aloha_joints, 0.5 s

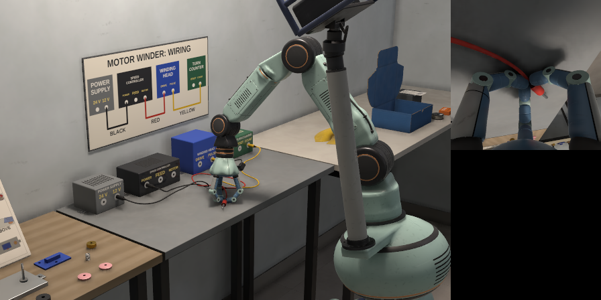R joints -13 20 110 16 45 -147, 391 160 800, -13 22 -97, -84 50 23, 3, tips 0 -4 130, 12 7 132, -9 3 131. Torso joints 141. Base. Camera -852 1686 1616, 60 -74 -31, -78 -63 0
[-0.236, 0.348, 1.918, 0.281, 0.780, -2.566, 0.02, 0.000, -0.004, 0.130, 0.012, 0.007, 0.132, -0.009, 0.003, 0.131, 0.141, 0.000, 0.000, 0.000]

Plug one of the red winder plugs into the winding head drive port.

[-0.238, 0.319, 1.909, 0.274, 0.818, -2.551, 0.00, 0.000, 0.000, 0.128, 0.003, 0.002, 0.127, -0.002, 0.001, 0.127, 0.141, 0.000, 0.000, 0.000]
